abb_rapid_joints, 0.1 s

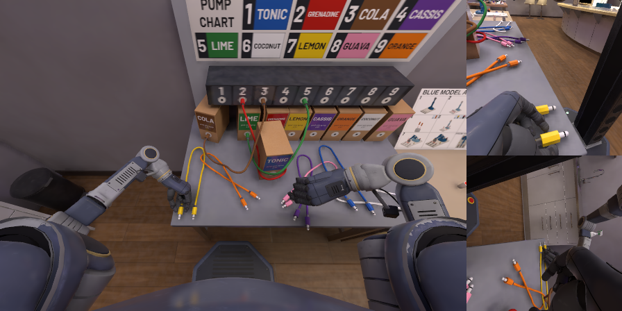R joints 102 52 -86 124 106 -92 -113, 301 -201 983, 50 34 -80, -57 83 0, 26, tips 15 18 124, 15 76 125, 6 43 74, -10 40 66, -21 39 59. L joints 64 49 -96 76 99 -99 -60, 290 204 814, -65 1 -76, 1 100 0, 12, tips 16 -27 124, 16 -65 125, 6 -43 74, -10 -40 66, -21 -39 59. Torso joints 595. Base. Head 0 55. Camera 104 0 1446, 57 0 -82, 0 -100 0
T_ROB_R: MoveAbsJ [102.5,52.2,-85.5,123.7,106.2,-92.1,-112.9], vmax, fine, tool0;
T_ROB_R: g_MoveTo 26.1;
T_ROB_R: Set_thumb [15.2,18.4,124.3];
T_ROB_R: Set_index [15.1,75.6,125.1];
T_ROB_R: Set_middle [6.4,43.5,74.4];
T_ROB_R: Set_ring [-10.0,39.9,66.2];
T_ROB_R: Set_little [-21.1,39.4,59.2];
T_ROB_L: MoveAbsJ [64.4,49.1,-95.9,75.7,98.6,-98.9,-60.5], vmax, fine, tool0;
T_ROB_L: g_MoveTo 11.6;
T_ROB_L: Set_thumb [16.2,-27.4,124.2];
T_ROB_L: Set_index [15.5,-64.7,125.4];
T_ROB_L: Set_middle [6.4,-43.4,74.3];
T_ROB_L: Set_ring [-9.7,-40.1,65.8];
T_ROB_L: Set_little [-21.4,-38.7,59.3];
Set_torso [595.4];
Set_base [0.0,0.0,0.0];
Set_head [0.0,55.0];

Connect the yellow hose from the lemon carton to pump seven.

T_ROB_R: MoveAbsJ [102.4,52.2,-85.5,123.7,106.2,-92.1,-112.9], vmax, fine, tool0;
T_ROB_R: g_MoveTo 26.5;
T_ROB_R: Set_thumb [15.2,18.5,124.3];
T_ROB_R: Set_index [15.1,75.9,125.2];
T_ROB_R: Set_middle [5.7,43.5,74.7];
T_ROB_R: Set_ring [-10.0,39.8,66.2];
T_ROB_R: Set_little [-21.4,39.6,58.7];
T_ROB_L: MoveAbsJ [64.4,49.1,-96.0,75.7,98.5,-98.8,-60.6], vmax, fine, tool0;
T_ROB_L: g_MoveTo 6.0;
T_ROB_L: Set_thumb [15.2,-31.4,124.2];
T_ROB_L: Set_index [15.5,-60.2,125.4];
T_ROB_L: Set_middle [6.4,-43.4,74.4];
T_ROB_L: Set_ring [-9.7,-40.2,66.0];
T_ROB_L: Set_little [-20.6,-38.9,59.4];
Set_head [0.1,54.9];
